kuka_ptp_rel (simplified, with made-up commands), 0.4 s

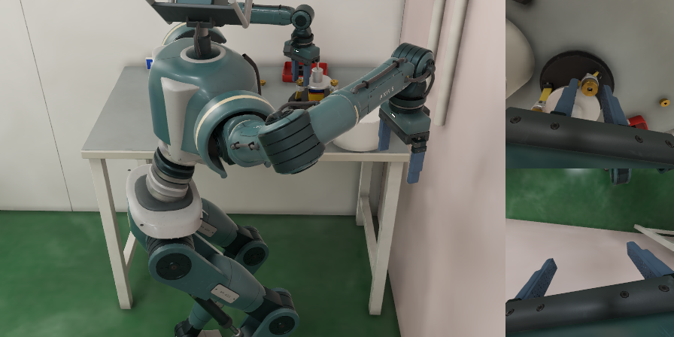R joints 4 119 15 113 124 -95 28, 331 -374 316, 0 0 -100, 0 100 0, 110. L joints 85 75 -85 107 89 -91 59, 416 380 124, 0 1 -100, -44 90 1, 36. Torso joints 298. Base. Camera -213 -1224 977, 23 79 -57, 96 -29 -2

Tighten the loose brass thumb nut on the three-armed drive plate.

R: PTP_REL {A1 -0.02, A2 -0.19, A3 -0.19, A4 0.26, A5 -0.24, A6 0.22, A7 0.11}
L: PTP_REL {A1 -0.75, A2 0.11, A3 0.48, A4 -0.09, A5 -0.09, A6 0.33, A7 47.75}
SET_torso({t1 2.2})
